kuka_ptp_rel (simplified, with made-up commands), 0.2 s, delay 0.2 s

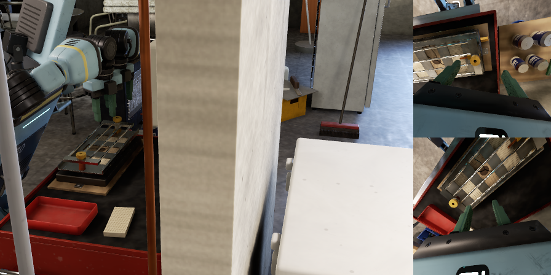R joints 156 18 -92 94 -54 96 -74, 421 -35 193, 0 1 -100, 48 88 0, 45. L joints 139 44 -73 117 119 -109 60, 380 184 160, -1 0 -100, 36 93 -1, 93. Torso joints 383. Base. Camera 1052 -1462 798, -20 89 -40, 98 22 1

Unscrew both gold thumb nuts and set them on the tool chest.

R: PTP_REL {A1 1.63, A2 1.94, A3 -2.05, A4 2.96, A5 0.81, A6 -2.03, A7 21.21}
L: PTP_REL {A1 1.12, A2 -0.33, A3 -1.67, A4 -0.16, A5 0.23, A6 0.79, A7 -21.21}
L: GRIP(44.7)
SET_torso({t1 -0.9})
